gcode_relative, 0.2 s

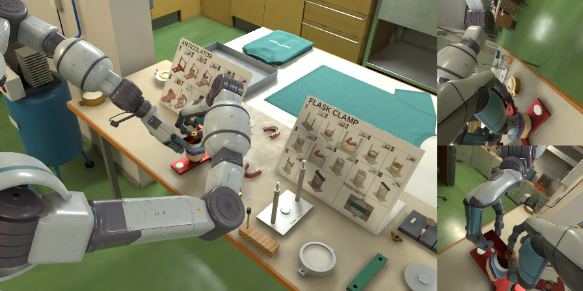R 730 82 124, -1 2 -100, -28 96 2, 7, tips 16 38 134, 33 74 136, 8 56 88. L 656 82 122, 58 -4 -81, 7 100 0, 26, tips 21 -34 153, 29 -80 155, 6 -81 155. Base. Camera -7 -818 1051, 53 55 -64, 72 -69 0

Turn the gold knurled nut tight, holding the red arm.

T1 G91 G1 X0.0 Y0.0 Z0.0 A0.0 B0.0 C0.0 S0.0
T1 M100 (thumb) 3.2 -0.2 0.3
T1 M100 (index) -2.6 1.0 1.2
T2 G91 G1 X0.0 Y0.0 Z0.0 A0.0 B0.0 C0.0 S11.5
